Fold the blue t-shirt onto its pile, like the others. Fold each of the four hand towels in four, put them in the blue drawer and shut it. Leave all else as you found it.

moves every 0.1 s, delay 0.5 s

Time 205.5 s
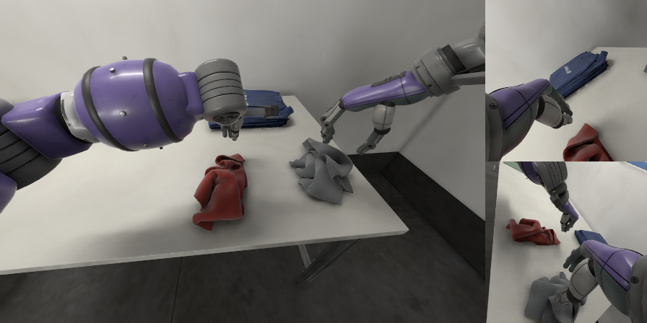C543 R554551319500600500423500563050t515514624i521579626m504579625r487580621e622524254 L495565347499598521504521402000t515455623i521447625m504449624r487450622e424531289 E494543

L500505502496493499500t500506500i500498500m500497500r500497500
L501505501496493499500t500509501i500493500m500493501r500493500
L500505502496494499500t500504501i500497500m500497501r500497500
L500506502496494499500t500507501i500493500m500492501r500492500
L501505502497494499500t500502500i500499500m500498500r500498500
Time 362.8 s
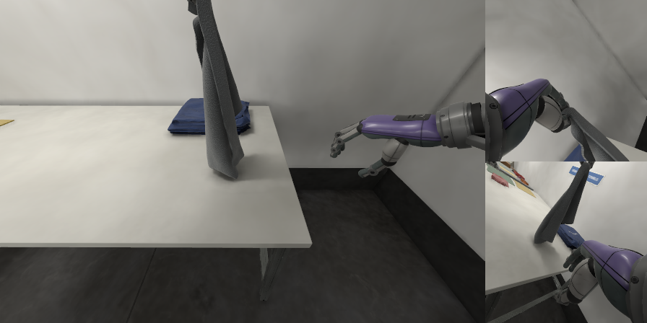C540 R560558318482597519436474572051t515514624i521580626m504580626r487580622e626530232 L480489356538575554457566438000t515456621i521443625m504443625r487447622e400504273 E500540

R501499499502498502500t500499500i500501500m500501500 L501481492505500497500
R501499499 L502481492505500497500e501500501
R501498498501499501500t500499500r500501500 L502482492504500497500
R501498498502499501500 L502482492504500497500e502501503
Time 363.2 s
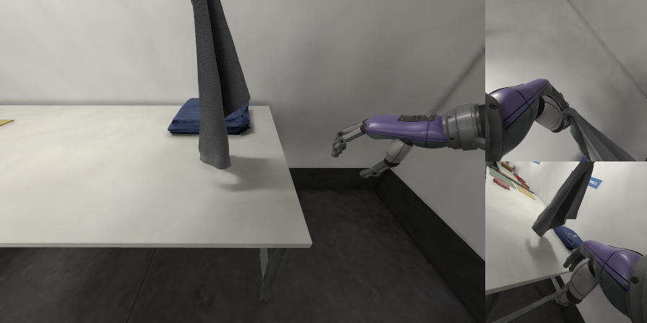C540 R560557317481596521435472571053t515513624i521581626m504581626r487581622e626530230 L481480352541570559460572443000t515456621i521443625m504443625r487447622e400504272 E500540

R501499499502499501500t500499500i500501500m500501500 L502481492504500497500e503502504
R500500498501499501500 L502481492504500497500
R501499499501499502500 L501483493504500497500
R501498499501499501500 L501488495
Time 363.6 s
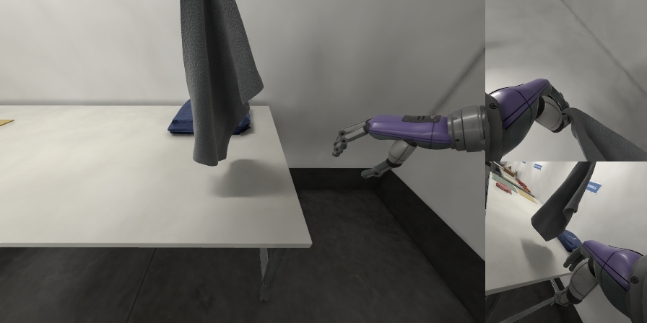C540 R560557316479595522434469569054t515512624i521581626m504582626r487582622e627530229 L481472349544565563463576447000t515456621i521443625m504443625r487447622e400503272 E500540

hold
hold
hold
hold
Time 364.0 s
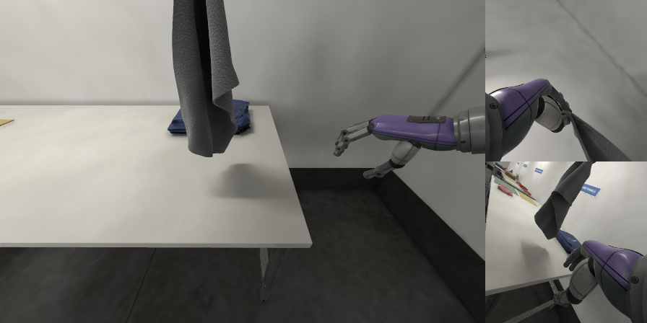C540 R560556316476594524434466567056t515512624i521582626m504582625r487583622e627530227 L482463346547558567467581452000t514456621i521443625m504443625r487447622e401503273 E500540

hold
hold
hold
hold
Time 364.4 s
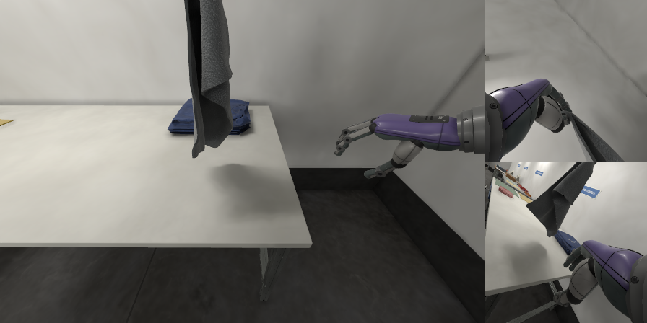C540 R561556316476594524434466567056t515512624i521582626m504582625r487583622e627530227 L483462345547558567467582453000t514456621i521443625m504443625r487447622e402502273 E500540

hold
hold
hold
hold
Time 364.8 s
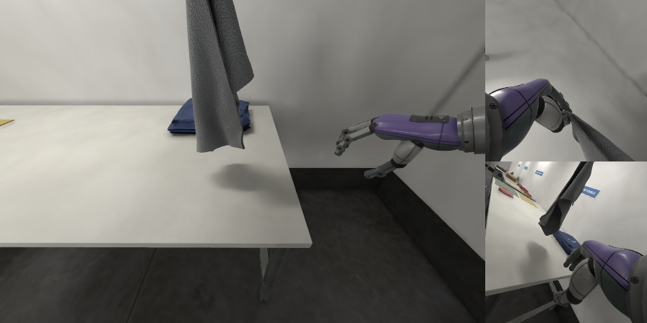C540 R561556316476594524434466567056t515512624i521582626m504582625r487583622e627530227 L483462345547558567467582453000t514456621i521443625m504443625r487447622e402502273 E500540

hold
hold
hold
hold
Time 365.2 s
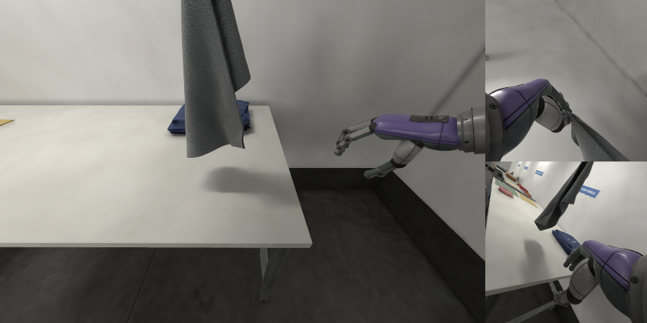C540 R561556316476594524434466567056t515512624i521582626m504582625r487583622e627530227 L483462346547558567467582453000t514456621i521443625m504443625r487447622e402502273 E500540

hold
hold
hold
hold
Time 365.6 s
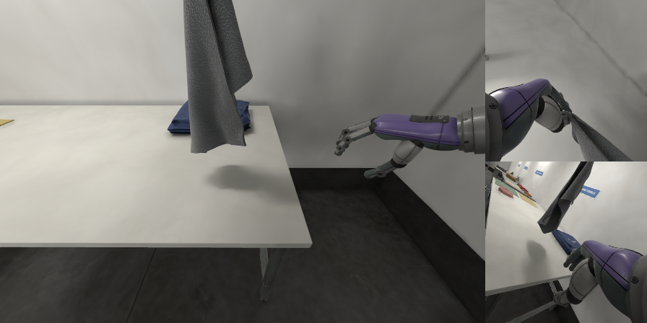C540 R561556316476594524434466567056t515512624i521582626m504582625r487583622e627530227 L483462346547558567467582453000t514456621i521443625m504443625r487447622e402502273 E500540

hold
hold
hold
hold
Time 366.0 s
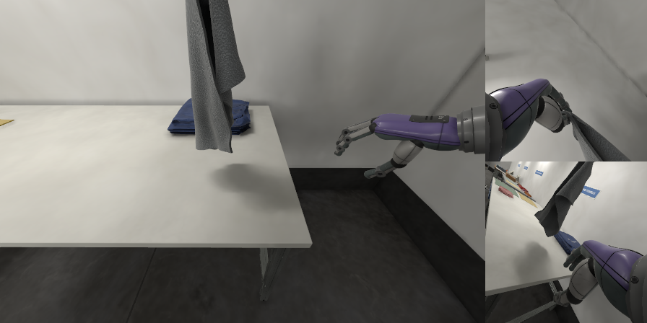C540 R561556316476594524434466567056t515512624i521582626m504582625r487583622e627530227 L483462346547558567467582453000t514456621i521443625m504443625r487447622e402502273 E500540

hold
hold
hold
hold
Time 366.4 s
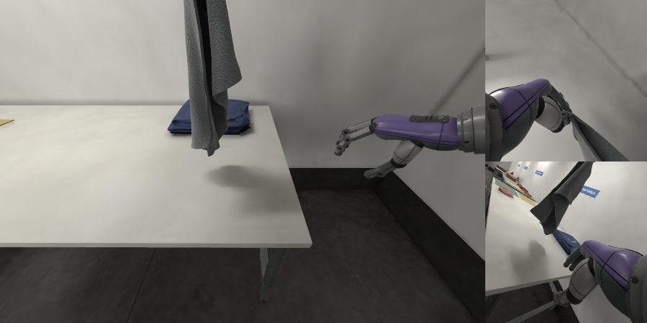C540 R561556316476594524434466567056t515512624i521582626m504582625r487583622e627530227 L483462346547558567467582453000t514456621i521443625m504443625r487447622e402502273 E500540

hold
hold
hold
hold
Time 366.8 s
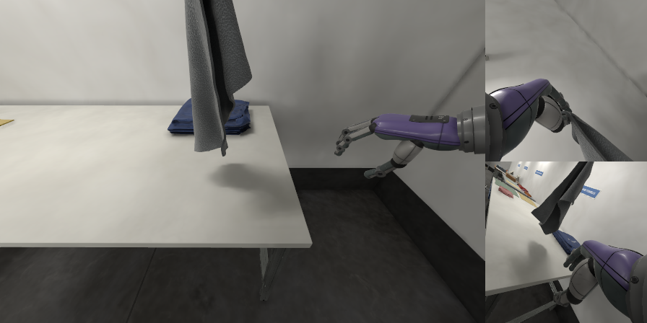C540 R561556316476594524434466567056t515512624i521582626m504582625r487583622e627530227 L483462346547558567467582453000t514456621i521443625m504443625r487447622e402502273 E500540

hold
hold
hold
hold
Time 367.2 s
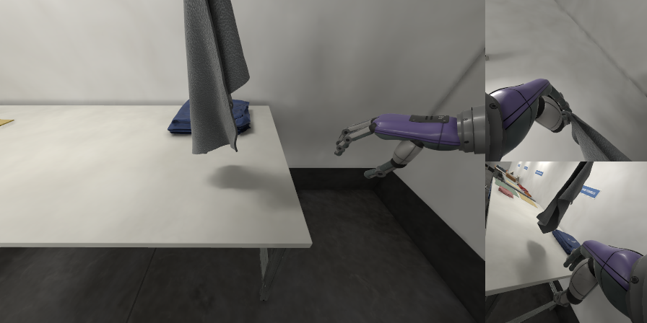C540 R561556316476594524434466567056t515512624i521582626m504582625r487583622e627530227 L483462346547558567467582453000t514456621i521443625m504443625r487447622e402502273 E500540

hold
hold
hold
hold
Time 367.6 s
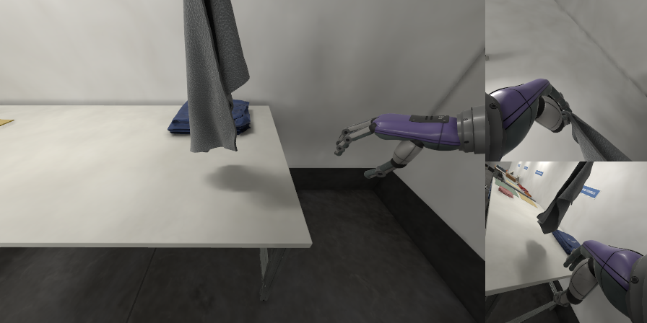C540 R561556316476594524434466567056t515512624i521582626m504582625r487583622e627530227 L483462346547558567467582453000t514456621i521443625m504443625r487447622e402502273 E500540

hold
hold
hold
hold
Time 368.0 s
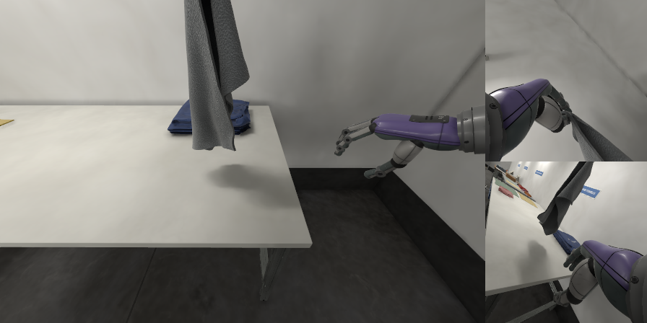C540 R561556316476594524434466567056t515512624i521582626m504582625r487583622e627530227 L483462346547558567467582453000t514456621i521443625m504443625r487447622e402502273 E500540

hold
hold
hold
hold
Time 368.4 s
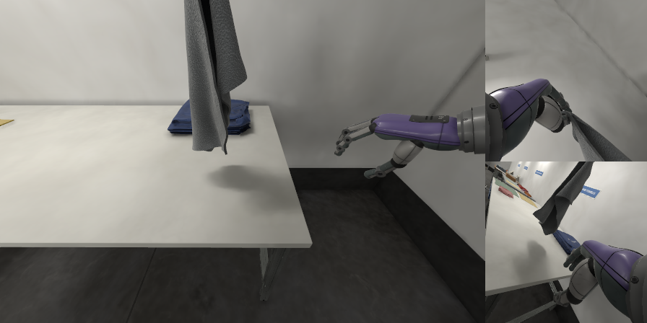C540 R561556316476594524434466567056t515512624i521582626m504582625r487583622e627530227 L483462346547558567467582453000t514456621i521443625m504443625r487447622e402502273 E500540

hold
hold
hold
hold
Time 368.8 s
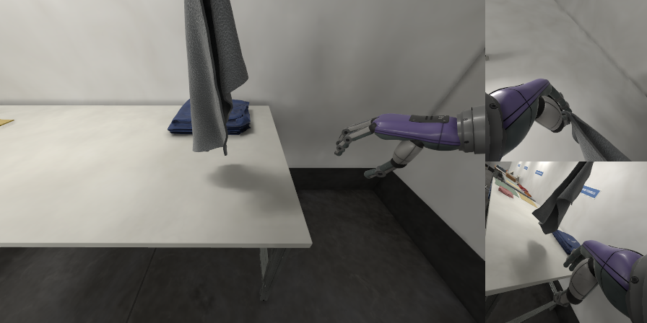C540 R561556316476594524434466567056t515512624i521582626m504582625r487583622e627530227 L483462346547558567467582453000t514456621i521443625m504443625r487447622e402502273 E500540

hold
hold
hold
hold
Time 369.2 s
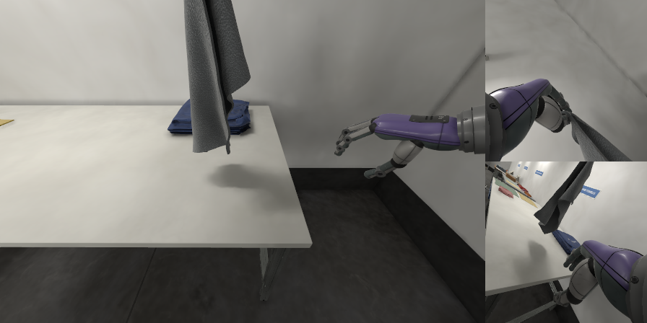C540 R561556316476594524434466567056t515512624i521582626m504582625r487583622e627530227 L483462346547558567467582453000t514456621i521443625m504443625r487447622e402502273 E500540

hold
hold
hold
hold
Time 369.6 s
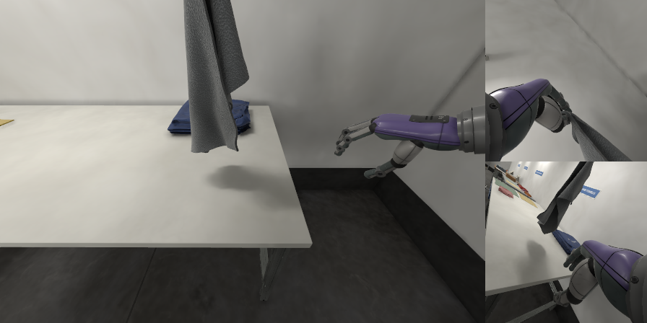C540 R561556316476594524434466567056t515512624i521582626m504582625r487583622e627530227 L483462346547558567467582453000t514456621i521443625m504443625r487447622e402502273 E500540

hold
hold
hold
hold
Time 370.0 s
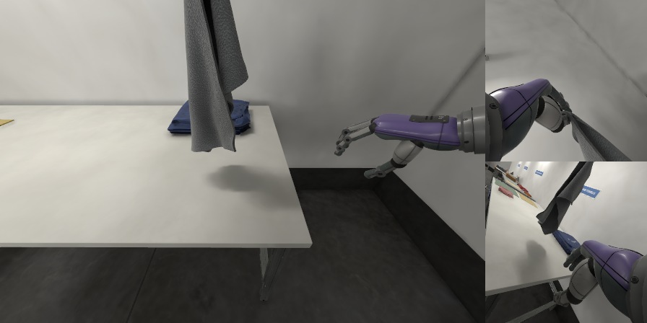C540 R561556316476594524434466567056t515512624i521582626m504582625r487583622e627530227 L483462346547558567467582453000t514456621i521443625m504443625r487447622e402502273 E500540

hold
hold
hold
hold
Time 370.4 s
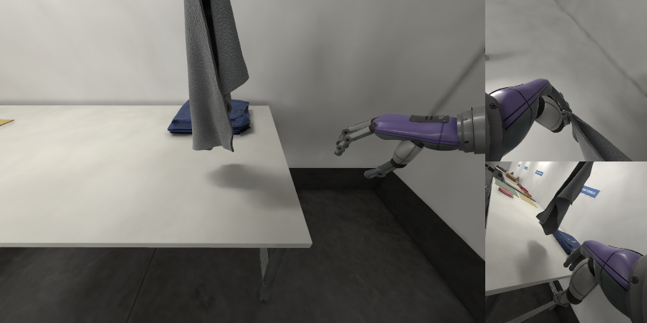C540 R561556316476594524434466567056t515512624i521582626m504582625r487583622e627530227 L483462346547558567467582453000t514456621i521443625m504443625r487447622e402502273 E500540

hold
hold
hold
hold
hold
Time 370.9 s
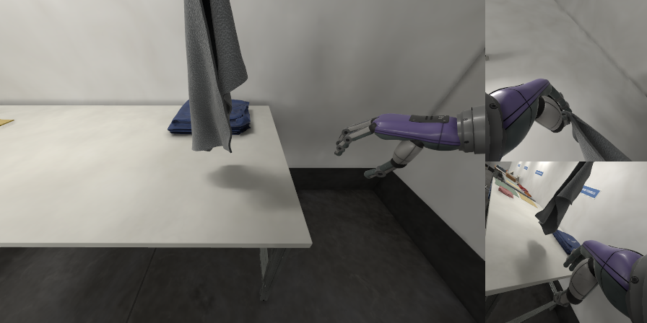C540 R561556316476594524434466567056t515512624i521582626m504582625r487583622e627530227 L483462346547558567467582453000t514456621i521443625m504443625r487447622e402502273 E500540

hold
hold
hold
hold
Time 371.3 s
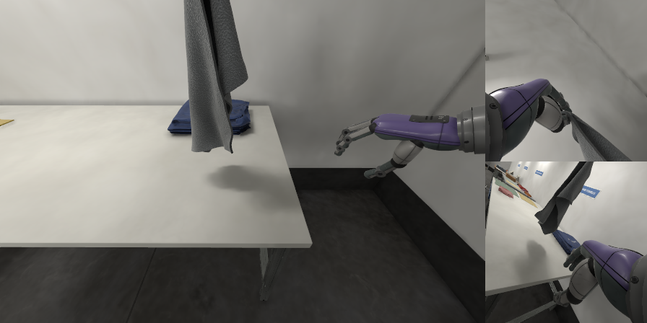C540 R561556316476594524434466567056t515512624i521582626m504582625r487583622e627530227 L483462346547558567467582453000t514456621i521443625m504443625r487447622e402502273 E500540

hold
hold
hold
hold
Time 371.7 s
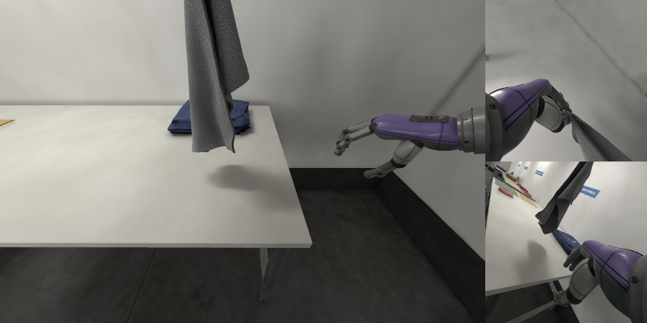C540 R561556316476594524434466567056t515512624i521582626m504582625r487583622e627530227 L483462346547558567467582453000t514456621i521443625m504443625r487447622e402502273 E500540

R495498504500505506500 L500500503
R490495508499511512500t500501500m500499500r500499500 L501500507
R488494510498513515500i500499500 L501501509
R488495509499513515500i500500499 L501501509
R488495509499514515500i500499500 L500501509
R488494509499514515500r500499500 L500501509
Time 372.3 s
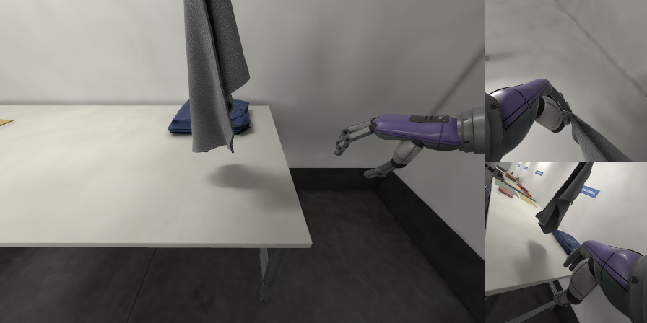C540 R560555316475594524434465567056t515512624i521582626m504582625r487583622e627531227 L483462346547558567467582453000t514456621i521443625m504443625r487447622e402502273 E500540

R487494509499513515500t500501500m500499500 L501501509
R487495509499513515500 L501500509
R488495509499514515500t500505500i500497500m500498500 L501500508
R488494509499514515500t500501500i500498500r500499500 L501500508
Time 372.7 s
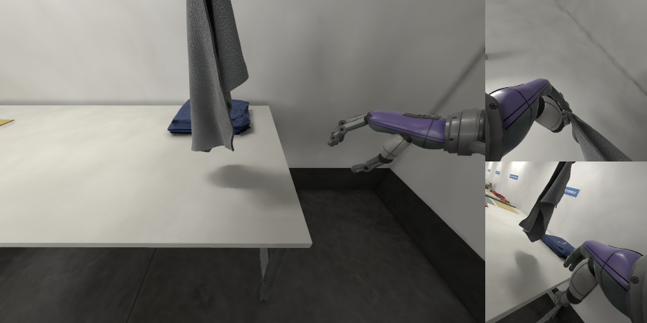C540 R556553320463589528454456577054t515512624i521582625m504582626r487582622e627531227 L483463349547558567467582453000t514456621i521443625m504443625r487447622e403503274 E500540

R487494509499513515500t500504500i500497500 L501501508
R487494509499513515500t500499500i500499500 L501501509
R487494509499514516500i500500499 L501501509
R488494509498513515500t500499500i500501500r500499500e496501521 L501500509
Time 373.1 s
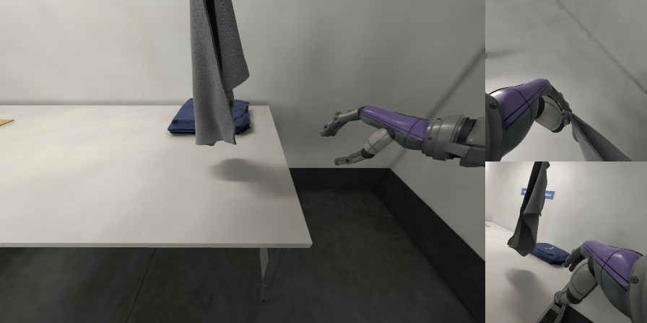C540 R549550324449578536484450585053t515513624i521581626m504581626r487581622e626532230 L483463353547558567467582453000t514456621i521443625m504443625r487447622e405503277 E500540

R487495507496511514500e493502523 L500500509
R485495506494508513500t500501500i500500501m500499500r500499500e492503524 L501501508
R484497505493507513500i500499500e493503523 L501501508
R484496505493506513500r500499500 L501501509
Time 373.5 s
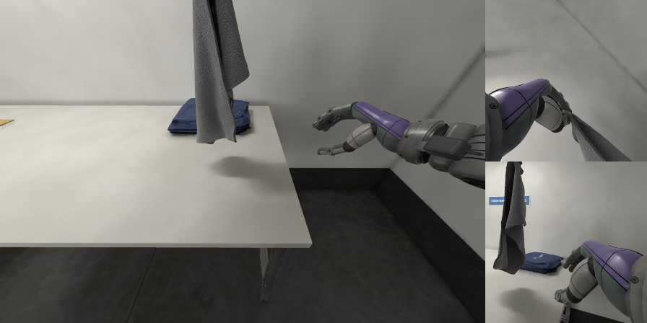C540 R543548328442567546512451587048t515516625i521578625m504580626r487580622e625533237 L484463357547558567467582453000t514456621i521443625m504443625r487447622e407503278 E500540

R484497504493506513500i500499500m500499500 L500500509
R484497504493506513500r500499500 L501500508
R484497505493506512500i500499500 L500500508
R484497505493506512500r500499500 L501500509
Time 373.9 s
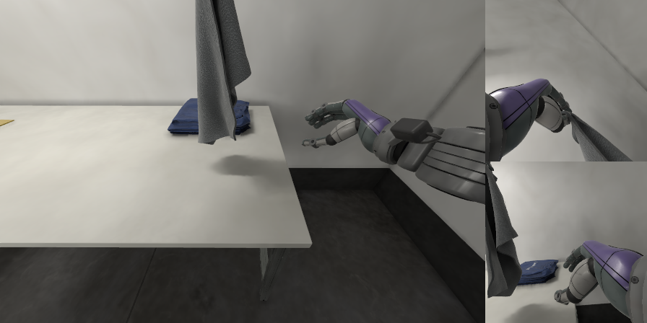C540 R537545332436558550534462586049t515515625i521579626m504579626r487579622e622534247 L484464361547558567467582453000t514456621i521443625m504443625r487447622e409503280 E500540

R483497504493506513500t500501500m500499500 L501501509
R483496504493506513500r500499500 L501501509
R484496504493506513500t500505500i500497500m500498500 L500500509
R484497505492506513500t500501500i500499500m500499500r500499500e484500521 L501500509
